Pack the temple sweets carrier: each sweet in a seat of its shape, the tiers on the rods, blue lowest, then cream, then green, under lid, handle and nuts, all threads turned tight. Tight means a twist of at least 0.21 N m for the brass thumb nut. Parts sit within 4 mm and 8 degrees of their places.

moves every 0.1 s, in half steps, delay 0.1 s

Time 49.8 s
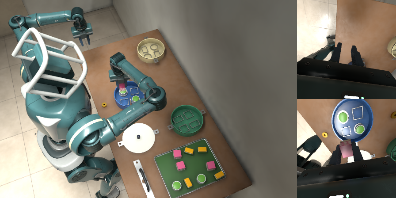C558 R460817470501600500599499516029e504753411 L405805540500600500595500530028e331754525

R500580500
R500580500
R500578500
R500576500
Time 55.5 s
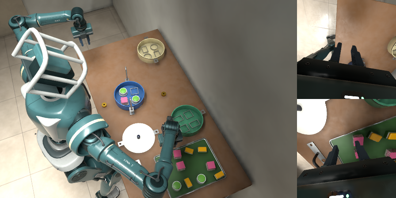C558 R523836388500600501597500524048e500760319 L405805540500600500595500530028e331754525

R558530424
R545522440501498498500
R530514459
R515506481
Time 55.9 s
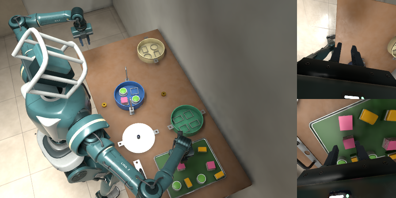C558 R535842373500600501596500526048e495761314 L405805540500600500595500530028e331754525

hold
hold
R500500500
R500504500
R500516500
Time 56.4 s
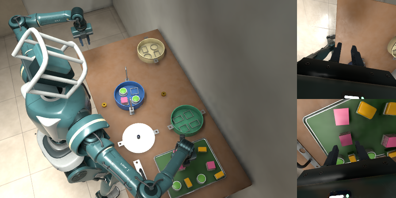C558 R536842370501600501596499527048e495761313 L405805540500600500595500530028e331754525

R500530500
R500540500
R500544500
R499540502
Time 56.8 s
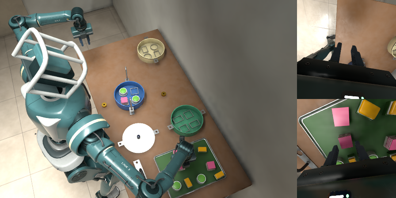C558 R537848370501600501596499527048e496762314 L405805540500600500595500530028e331754525

R500532500
R500518500
R500506500500498500500
hold
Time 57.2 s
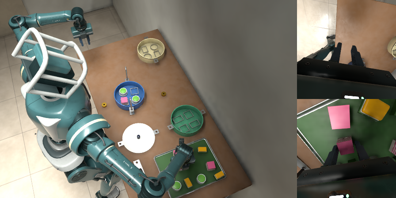C558 R536855370501600501596499527048e498763317 L405805540500600500595500530028e331754525

hold
R500500500500500500480
hold
hold
